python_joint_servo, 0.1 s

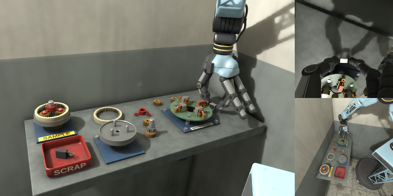R joints -58 44 -39 104 35 47 119, 627 309 32, -2 -4 -100, -47 -88 5, 28, tips 0 -27 176, 30 123 159, 0 25 178, -30 123 158. Torso joints 493. Camera -153 310 411, 85 26 -46, 33 -94 7
arm.servo_j([-1.009, 0.770, -0.680, 1.820, 0.603, 0.818, 2.083])
arm.gripper.move(0.028)
arm.move_thumb(0.000, -0.027, 0.176)
arm.move_index(0.030, 0.123, 0.159)
arm.move_middle(0.000, 0.025, 0.178)
arm.move_ring(-0.030, 0.123, 0.158)
torso.move(0.493)

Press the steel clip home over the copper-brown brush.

arm.servo_j([-1.006, 0.773, -0.676, 1.821, 0.607, 0.811, 2.079])
arm.gripper.move(0.019)
arm.move_thumb(0.000, -0.022, 0.176)
arm.move_index(0.030, 0.125, 0.157)
arm.move_middle(0.000, 0.020, 0.178)
arm.move_ring(-0.030, 0.125, 0.157)
